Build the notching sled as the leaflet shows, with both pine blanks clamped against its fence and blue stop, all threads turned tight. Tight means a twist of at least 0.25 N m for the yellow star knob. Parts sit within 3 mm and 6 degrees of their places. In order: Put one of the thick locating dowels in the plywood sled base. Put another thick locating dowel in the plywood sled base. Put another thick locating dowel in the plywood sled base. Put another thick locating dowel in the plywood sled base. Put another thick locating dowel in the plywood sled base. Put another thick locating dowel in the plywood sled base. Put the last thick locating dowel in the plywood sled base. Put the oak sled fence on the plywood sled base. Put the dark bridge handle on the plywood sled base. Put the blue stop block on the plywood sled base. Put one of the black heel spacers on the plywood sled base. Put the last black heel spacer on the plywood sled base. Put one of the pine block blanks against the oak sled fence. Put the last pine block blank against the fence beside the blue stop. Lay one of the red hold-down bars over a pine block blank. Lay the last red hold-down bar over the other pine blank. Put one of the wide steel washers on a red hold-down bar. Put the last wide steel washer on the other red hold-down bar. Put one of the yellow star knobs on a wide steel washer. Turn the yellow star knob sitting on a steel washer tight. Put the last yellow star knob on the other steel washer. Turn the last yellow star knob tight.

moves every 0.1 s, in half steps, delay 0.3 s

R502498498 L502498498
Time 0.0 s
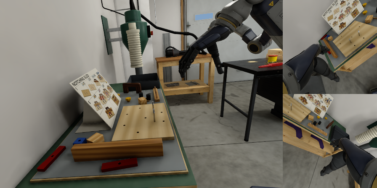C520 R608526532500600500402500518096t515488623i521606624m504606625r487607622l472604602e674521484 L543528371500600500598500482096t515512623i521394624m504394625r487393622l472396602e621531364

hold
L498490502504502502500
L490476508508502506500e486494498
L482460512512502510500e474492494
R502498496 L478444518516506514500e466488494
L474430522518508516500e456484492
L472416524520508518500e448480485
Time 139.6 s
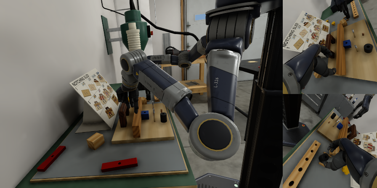C520 R500584502500600500497500400044t515517624i524576626m507576625r490540566l479540559e571538516 L480565396500600500543500410049t515485624i524421626m507421626r490459566l479460559e529552318

R500526498t500505499i499497499m500498499
R502518500500502502500t500504500i500496500m500497500
Rt500504500i500494500m500495500
Rt500503500
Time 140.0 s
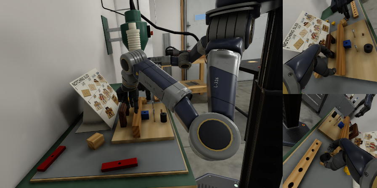C520 R500589502500600500497500400043t515518624i524576626m507576625r490540566l479540559e571539515 L480565396500600500543500410049t515485624i524421626m507421626r490459566l479460559e529552318

R502498498t500504500i500494500m500495500
R502500498t500504500i500494500m500495500
Ri500494500m500495500
Rt500499500i500499500m500495500
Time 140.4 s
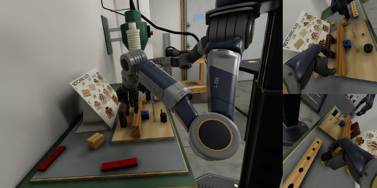C520 R500591502500600500496500400032t515523624i524569626m507570625r490540566l479540559e571540515 L480565396500600500543500410049t515485624i524421626m507421626r490459566l479460559e529552318

Rm500495500
Rt500503500i499497499m499500500
Rt501509499i499494499m500499499r500500499l500500499
R502498500r500500497l500500497
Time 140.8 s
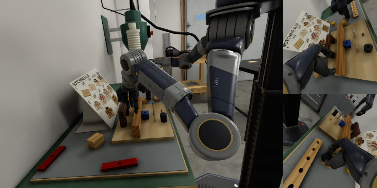C520 R499591502500600500496500400026t515524624i524565626m507565625r490540566l479540559e571540515 L480565396500600500543500410049t515485624i524421626m507421626r490459566l479460559e529552318

R502492500t501509498m500498499
R502484496500498500500t501509498i499494498m500497499r500500497
R504466488r500500497l501501498
R508452478500496500500i499493498l501501498e502488510
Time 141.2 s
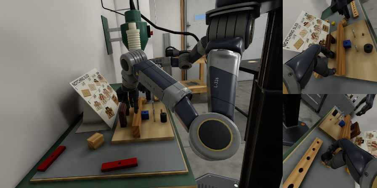C520 R500591502500600500496500400024t515525625i524565626m507564625r490540564l478540557e571540515 L480565396500600500543500410049t515485624i524421626m507421626r490459566l479460559e528552318

R512446458500494500500t501509498r500500497l501501498e504490508
R519448438500492500500l500500498
R523460416500488500500t501510498r500501497l500500498
R527476400500488500500l500500498
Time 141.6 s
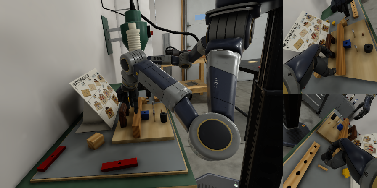C520 R500583498500600500498500400024t515525624i524565626m507564625r490540561l479541555e572539516 L480565396500600500543500410049t515485624i524421626m507421626r490459566l479460559e528552318

R529488390500488500500l500501498
R529496386498488498500t501511498r499501498e490520480
R529500384498486498500t501511497i499492498l500501499e484516480
R529500386498486500500t501512497m499496498r499501499e480516474
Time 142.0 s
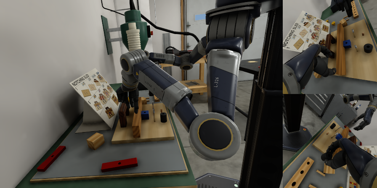C520 R505575479499600501507501400024t515525624i524565626m507564625r490541558l479541552e573542515 L480565396500600500543500410049t515485624i524421626m507421626r490459566l479460559e529552318

R529504394498488500500r500501499e480518472
R527508408500490500500e480514472
R521512430500494500500e484512476
R514514452498496500500e490510484
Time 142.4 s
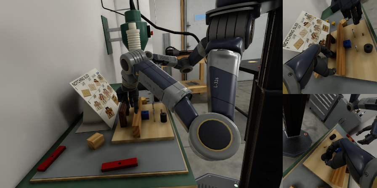C520 R511575453500600500517500402023t514526624i524565626m506564625r490542556l478542551e570546510 L480565396500600500543500410049t515485624i524421626m507421626r490459566l479460559e528552318

R508514474
R504512492500498502500
hold
hold
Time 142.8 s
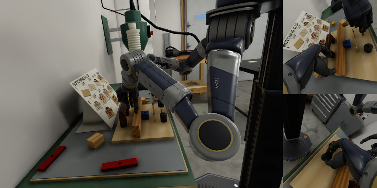C520 R515579439500600500522500402023t514526624i524565626m506564624r490543556l478542551e567549504 L480565396500600500543500410049t515485624i524421626m507421626r490459566l479460559e528552318

hold
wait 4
Rt502511497i498491497m501497499
hold
hold
